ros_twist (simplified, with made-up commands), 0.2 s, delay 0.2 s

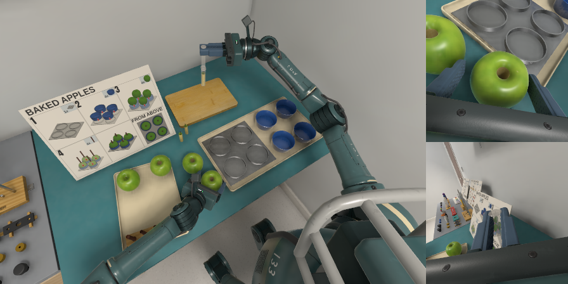R 713 -127 343, 49 87 0, 87 -49 -2, 12. L 417 28 44, 42 -70 -58, -86 -52 1, 91. Base. Camera 195 177 774, 42 -29 -86, -54 -84 2

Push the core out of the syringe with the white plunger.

right_twist: {linear: {x: 0.000, y: 0.000, z: 0.000}, angular: {x: 0.00, y: 0.00, z: 0.00}}
right_gripper: {position: 0.000}
left_twist: {linear: {x: 0.008, y: 0.004, z: 0.127}, angular: {x: 0.02, y: -0.05, z: 0.02}}
left_gripper: {position: 0.092}
cmd_vel: {linear: {x: 0.000, y: 0.000}, angular: {z: 0.00}}
